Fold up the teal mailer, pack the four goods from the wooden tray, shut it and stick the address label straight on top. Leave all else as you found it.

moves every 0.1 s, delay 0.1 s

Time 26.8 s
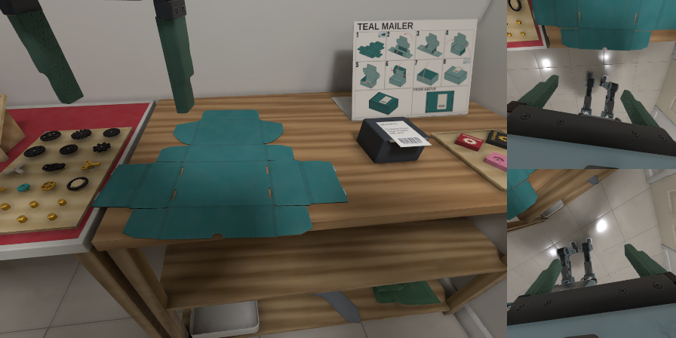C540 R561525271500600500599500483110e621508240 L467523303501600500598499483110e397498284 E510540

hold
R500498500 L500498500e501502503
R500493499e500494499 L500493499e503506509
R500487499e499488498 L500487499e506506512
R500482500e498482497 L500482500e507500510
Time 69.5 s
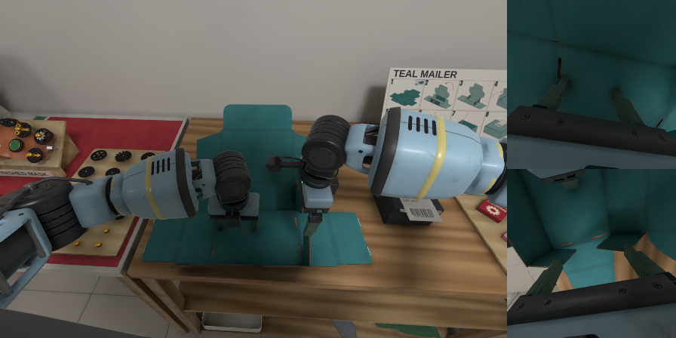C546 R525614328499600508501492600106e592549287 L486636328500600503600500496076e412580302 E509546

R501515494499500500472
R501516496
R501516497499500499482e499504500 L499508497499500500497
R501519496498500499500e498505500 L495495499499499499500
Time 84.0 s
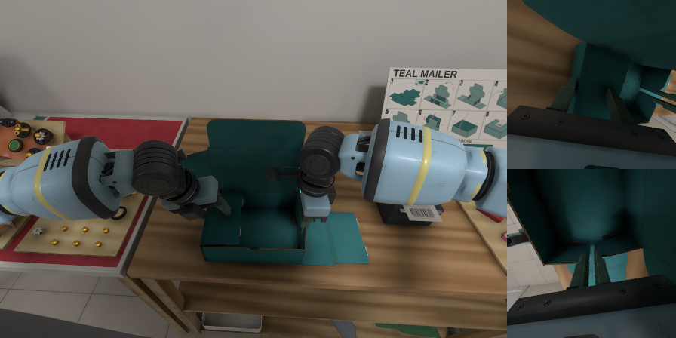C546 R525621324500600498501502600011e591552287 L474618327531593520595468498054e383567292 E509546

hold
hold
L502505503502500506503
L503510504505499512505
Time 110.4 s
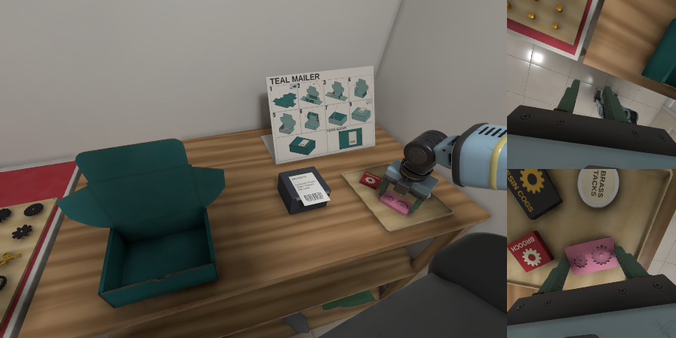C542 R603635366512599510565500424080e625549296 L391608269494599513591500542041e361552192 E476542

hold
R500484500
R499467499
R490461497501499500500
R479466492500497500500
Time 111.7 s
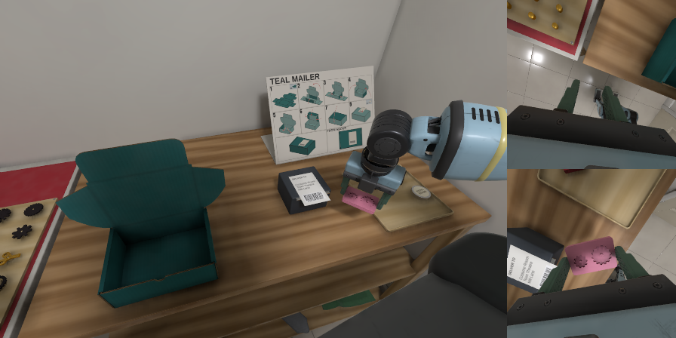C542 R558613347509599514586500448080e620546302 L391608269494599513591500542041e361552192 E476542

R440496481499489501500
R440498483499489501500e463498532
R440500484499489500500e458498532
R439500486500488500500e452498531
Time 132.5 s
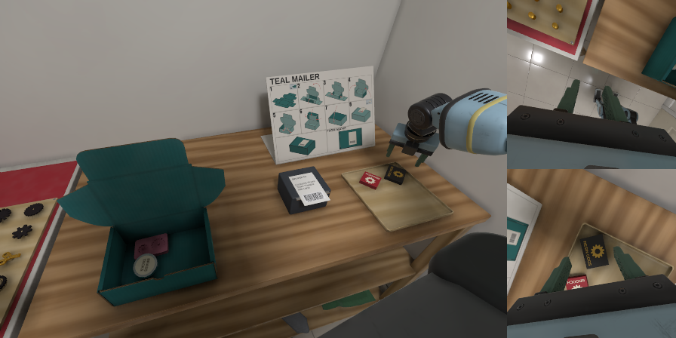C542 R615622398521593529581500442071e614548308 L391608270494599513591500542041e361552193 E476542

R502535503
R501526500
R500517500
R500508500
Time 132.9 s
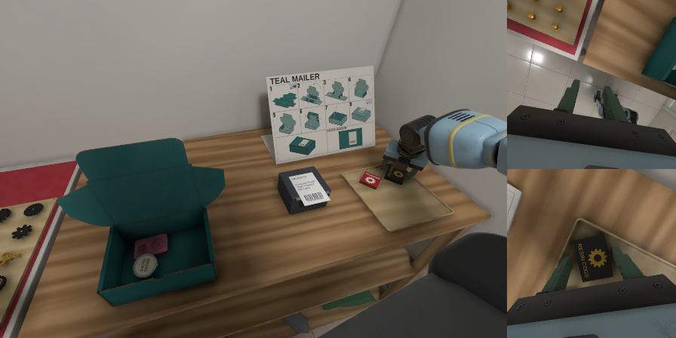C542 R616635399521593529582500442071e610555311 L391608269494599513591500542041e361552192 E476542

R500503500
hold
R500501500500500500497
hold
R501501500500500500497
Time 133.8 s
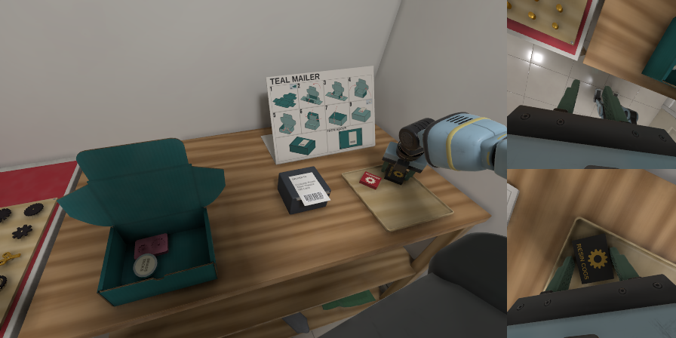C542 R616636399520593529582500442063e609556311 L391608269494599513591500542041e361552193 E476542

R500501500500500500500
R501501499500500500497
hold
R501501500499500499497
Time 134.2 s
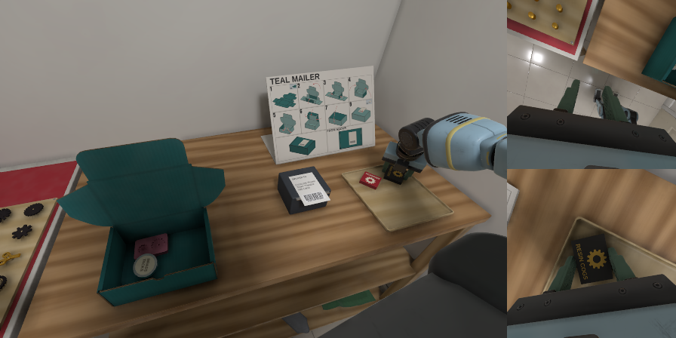C542 R616636399520593530582501442057e609556311 L391608269494599513591500542041e361552192 E476542

hold
R500501500500500500497
hold
hold
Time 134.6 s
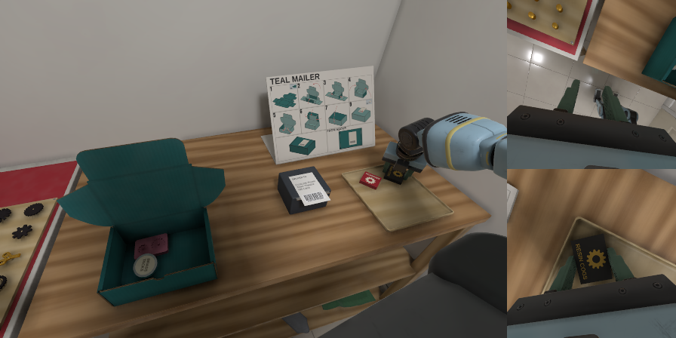C542 R616636399520593530582501442054e609556311 L391608269494599513591500542041e361552192 E476542

hold
R500483500e504489499
R499467499
R491461494500501500500
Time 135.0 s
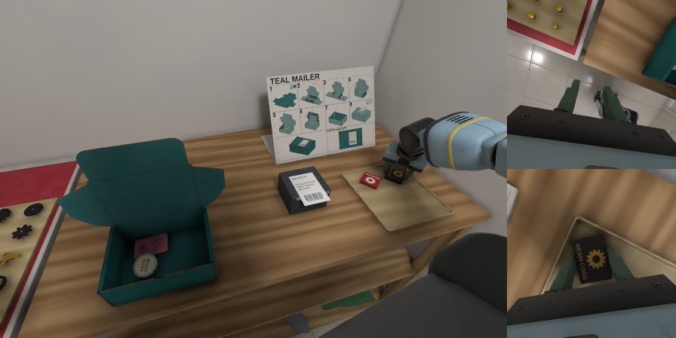C542 R616634398520594529582500442054e610554310 L391608269494599513591500542041e361552192 E476542

R481468485499502500500
R467477475499504501500
R455487466499506501500
R450492461498507502500
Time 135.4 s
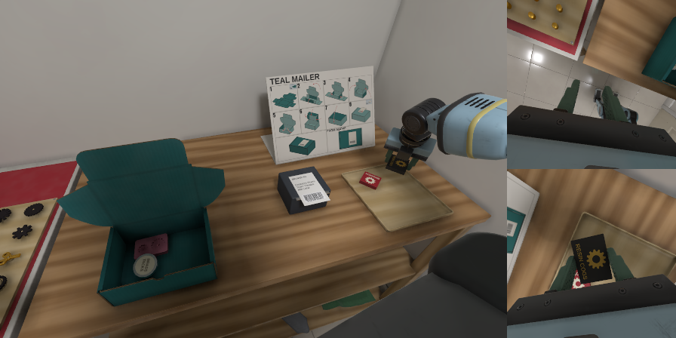C542 R608620392521594528580500440054e617548305 L391608270494599513591500542041e361552192 E476542

R449493461498507502500
R449494461498507502500e502495498
R448495460498507502500e497495504
R448494460498506502500
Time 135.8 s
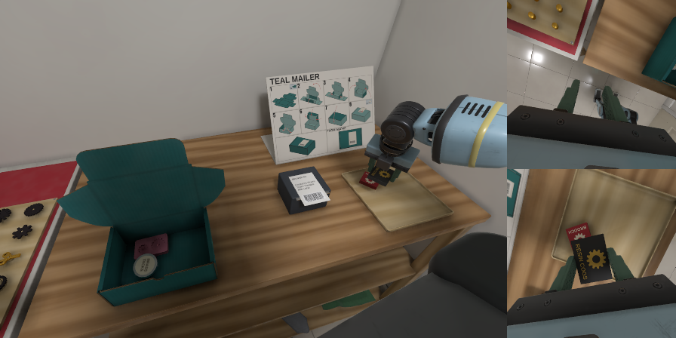C542 R587617375521595524574501432054e620546302 L391608270494599513591500542041e361552193 E476542

R448494460498506501500
R448493462498507502500
R446496463498507502500
R444497466498507502500e474497523
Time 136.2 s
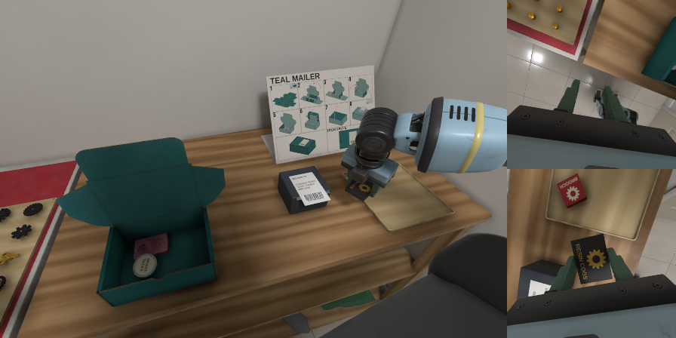C542 R565613358522595520567501426054e617545305 L391607269494599513591500542041e361552192 E476542

R442497470498507502500e467495527
R440498476498507502500
R438501480498507502500
R437500483499507502500
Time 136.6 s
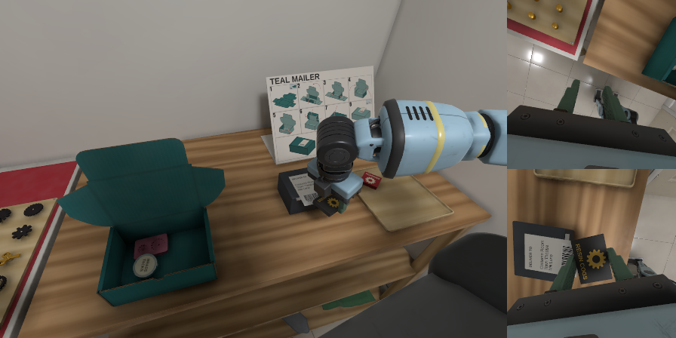C542 R541613345521596516559500419054e603544316 L391608269494599512591500542041e361552192 E476542

R438500483499507503500e446502523
R438500483499507503500e445501519
R438499483499507502500e443503515
R438500483498507502500e442505510
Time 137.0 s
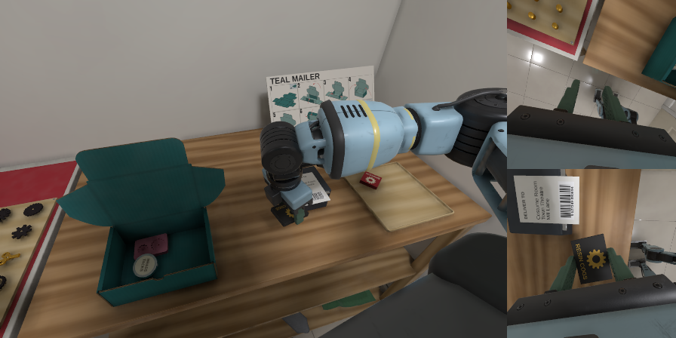C542 R511612336520597512549501413054e574546327 L391608269494599513591500542041e361552192 E476542

R437500484499507503500e442505506
R438501484499507503500e442505501
R438501483499507502500e442506497
R437498484499507503500e442504492
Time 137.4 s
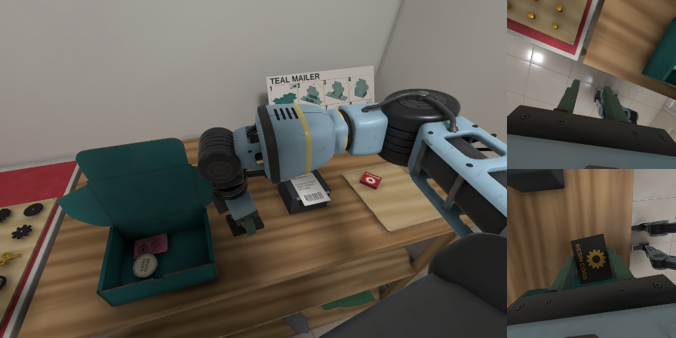C542 R488613329518598508540500408054e555548329 L391608269494599512591500542041e361552192 E476542

R438501484499507502500e442506488
R437499488500507502500e442504483
R441501492500506502500e446504480
R463500496500503502500
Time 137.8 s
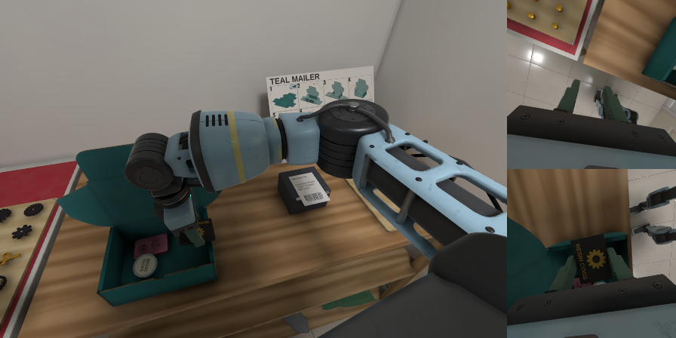C542 R458612322516599505529500404054e523550321 L391608269494599513591500542041e361552192 E476542

R488500500
hold
R501500502
R500500500
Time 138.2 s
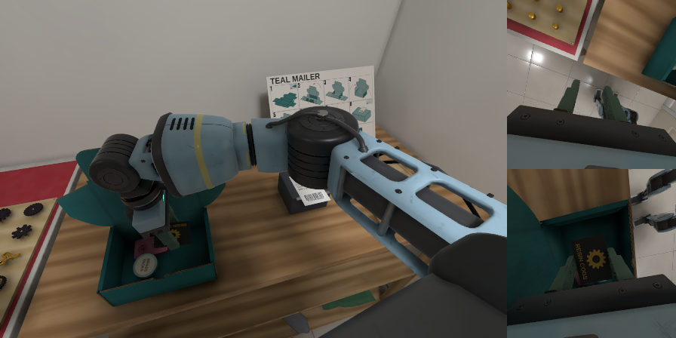C542 R452612321515599504527500404054e520550320 L391607269494599513591500542041e360552192 E476542

R500503499
R501521497
R502540495
R501548496
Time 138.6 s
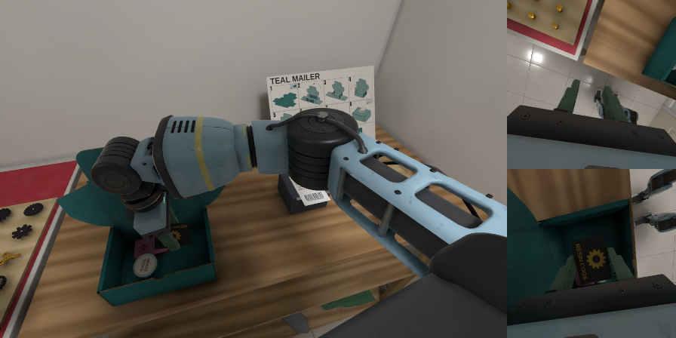C542 R452615321515599504527500404054e521552320 L391608269494599513591500542041e361552192 E476542

R500544498e496521493
R500534498
R500522499500501500509
R501512500
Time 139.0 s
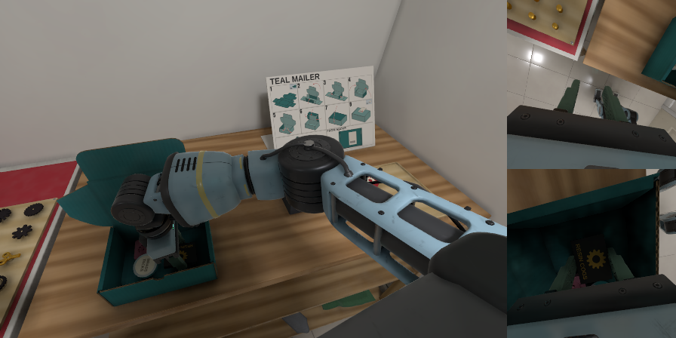C542 R452634320515599504528500404054e519562317 L391608270494599513591500542041e361552192 E476542

R501504500500500500500
R500500501
hold
hold
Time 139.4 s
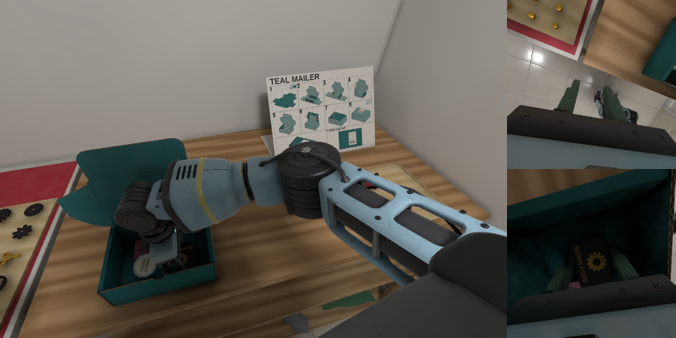C542 R452637320515599504527500404063e519564316 L391608270494599513591500542041e361552193 E476542

hold
R500482500
R499463500
R499450502e504472508
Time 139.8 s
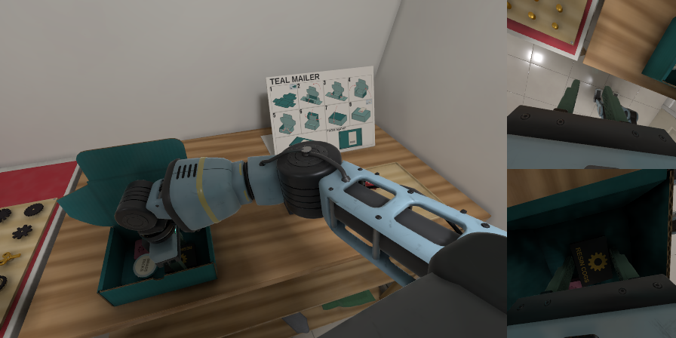C542 R452634320515599504527500404063e519563317 L391608269494599513591500542041e361552192 E476542

R501450503e505471507
R509461505500496500500
R519478505500492500503
R538493505500485500500
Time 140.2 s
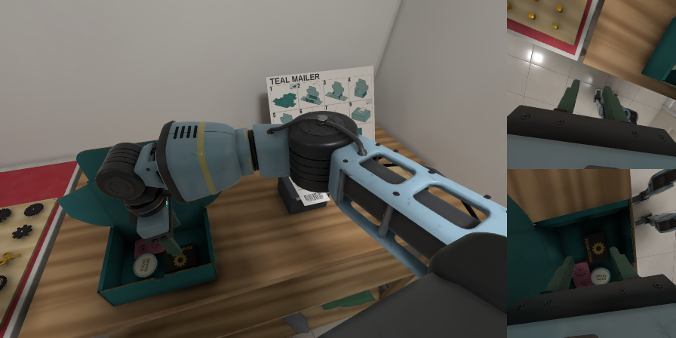C542 R454614322515599505531500405065e525551322 L391608270494599513591500542041e361552193 E476542

R553498507500479500500
R561500510499476500500e561493516
R561500512499475499500e562491511
R560500514500474499500e562493506
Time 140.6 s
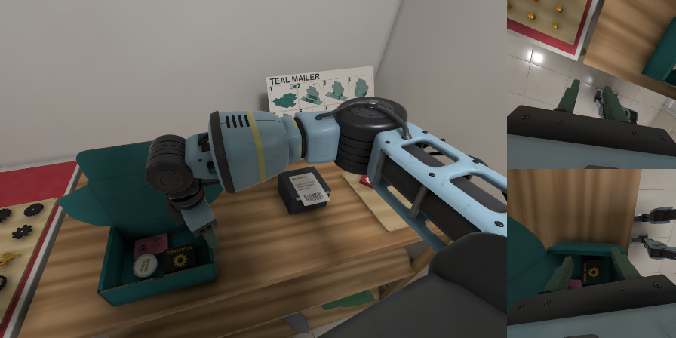C542 R476613325512599509558500419066e550548328 L391608269494599513591500542041e361552192 E476542

R559501516500474499503e564495500
R559500517500475500500e564495495
R559500517500475500500e564495489
R560502517499475499500e563498484
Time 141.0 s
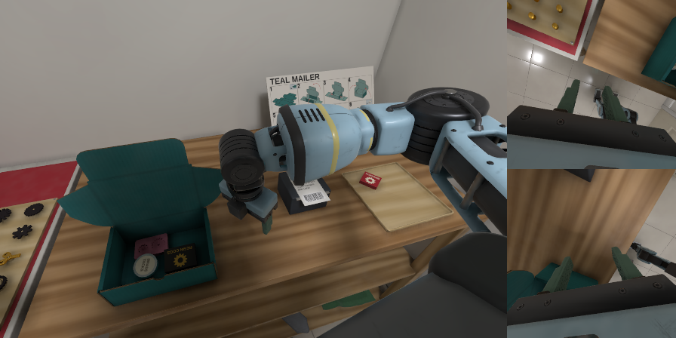C542 R498612332508599513582501442069e571546328 L391608270494599513591500542041e361552192 E476542

R558499518500475499500e560496479
R558501516500475499500e559498474
R558499517500475500503e556497469
R559500518500475500500
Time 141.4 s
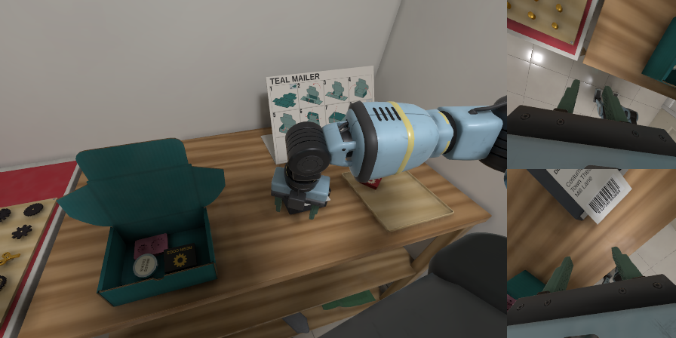C542 R524613339503599515597500476069e597545319 L391608269494599513591500542041e361552192 E476542

R558501519500475499500
R556502523500475499500
R553502529500475499500
R550503535500476499500
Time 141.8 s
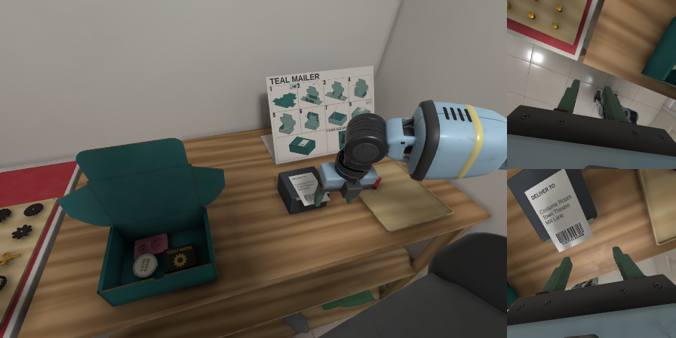C542 R548613348498599515599501512072e617545305 L391608269494599513591500542041e361552192 E476542

R547503539500477500503
R544503542500478500500
R543504543500478499500
R542505544500478499500e491498510
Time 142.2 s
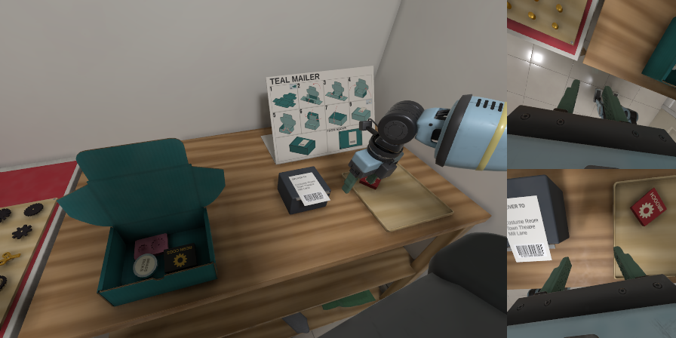C542 R568614364492599513590501545075e622546299 L391608269494599513591500542041e361552192 E476542

R541504543501478500500
R539503540501480500500
R537504536500481499503
R526502527500486499500
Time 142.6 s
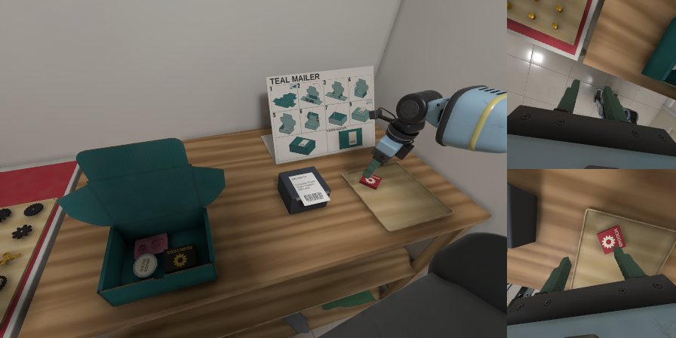C542 R586616383488599511572501570075e617546305 L391608269494599513591500542041e361552192 E476542

R512501513501493499500
hold
hold
hold
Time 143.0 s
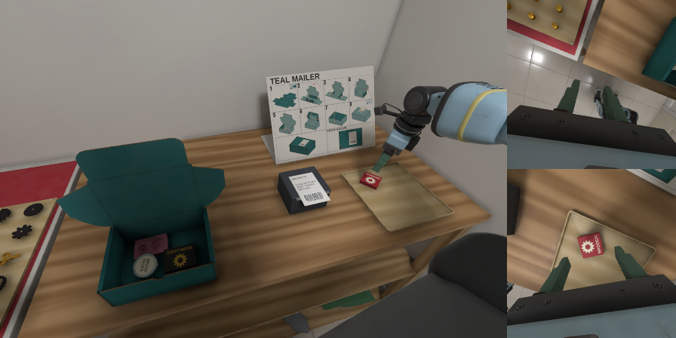C542 R593617390487599510562500579078e612548309 L391608269494599513591500542041e361552192 E476542

hold
hold
R498518501500499500500
R496536501
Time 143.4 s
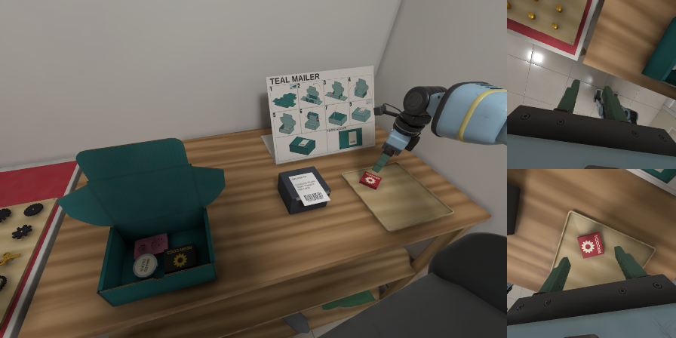C542 R592617390488599510562500579078e612549310 L391608269494599513591500542041e361552192 E476542

R496542501499499500500
R498535501500499500500e489512507
R499526500e492508505
R500517500
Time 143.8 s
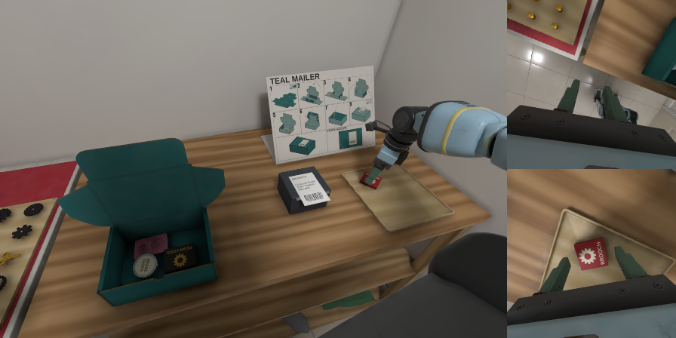C542 R591632390487599509561500579078e608554312 L391608269494599513591500542041e361552192 E476542

R500510499
hold
R500500500
R500500500500500500497
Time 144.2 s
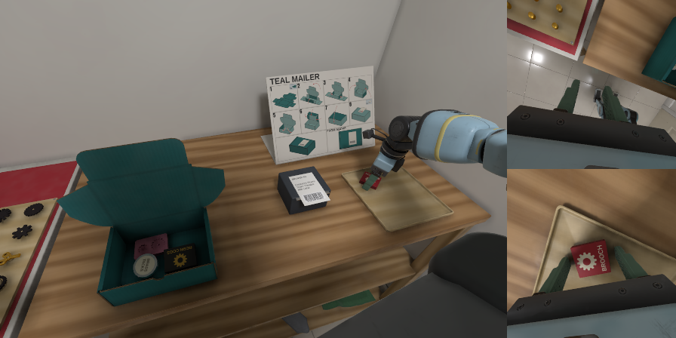C542 R591637390487599510561500580078e606555313 L391608270494599513591500542041e361552192 E476542

hold
R500500500500500500497
hold
R500500500500500500497
